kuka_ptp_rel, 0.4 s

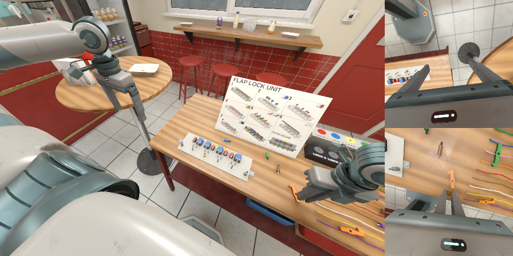R joints 105 54 -116 138 -95 75 74, 419 -254 69, 1 0 -100, 15 -99 1, 14. L joints 12 101 4 134 109 -94 44, 348 449 231, 0 0 -100, 0 100 0, 128. Torso joints 711. Base. Camera 122 38 574, 59 32 -74, 48 -88 0

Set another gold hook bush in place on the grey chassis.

R: PTP_REL {A1 -1.56, A2 -17.72, A3 3.64, A4 -4.36, A5 2.02, A6 -1.50, A7 13.14}
R: GRIP(0.0)
L: PTP_REL {A1 0.48, A2 -0.20, A3 -0.27, A4 0.18, A5 -0.03, A6 -0.21, A7 0.16}
